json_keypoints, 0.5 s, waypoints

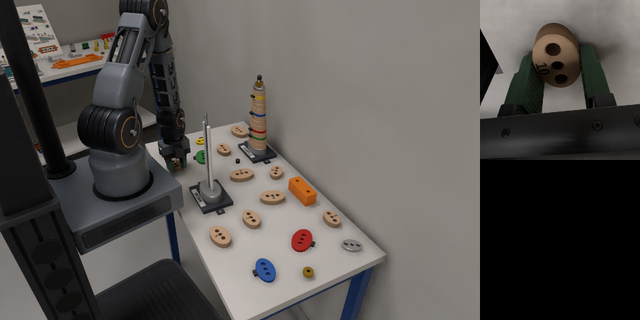R 294 152 18, 0 0 -100, 100 -9 0, 38. Base. Camera -155 -781 723, 51 65 -56, 79 -62 0
{"arm": {"points": [293.5, 152.1, 138.0, 264.6, 155.1, 18.0, 322.6, 149.7, 18.0]}, "base": [0.0, 0.0, 0.000]}

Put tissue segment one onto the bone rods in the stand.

{"arm": {"points": [293.5, 152.1, 138.2, 246.2, 156.9, 18.2, 341.0, 148.0, 18.2]}}
